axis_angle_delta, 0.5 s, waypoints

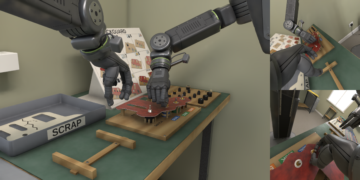R 438 -26 30, -13 -8 -99, -59 81 2, 4, tips 14 27 90, 15 50 91, 6 37 61, -8 34 54, -18 33 49. L 384 178 108, 0 0 -100, -38 92 0, 40, tips 13 -13 104, 20 -66 105, 6 -65 105, -8 -34 56, -18 -33 50. Base. Camera -68 461 273, 78 -57 -26, -59 -81 1

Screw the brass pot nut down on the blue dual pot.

right position: -0.1 0.0 0.2; rotation: 0.00 0.02 -1.00 37.4; gripper: 0.5; thumb: 0.0 -0.1 0.0; index: 0.0 0.1 0.0; middle: 0.0 0.0 0.0; ring: 0.0 0.0 0.0; little: 0.0 0.0 -0.1
left position: 0.0 0.0 0.1; rotation: 0.22 -0.08 -0.97 0.8; gripper: 3.9; thumb: 0.0 0.0 0.0; index: 0.0 0.1 0.0; middle: 0.0 -0.1 0.0; ring: -0.1 0.0 -0.1; little: 0.0 0.0 0.0
base: 0.1 0.0 0.0
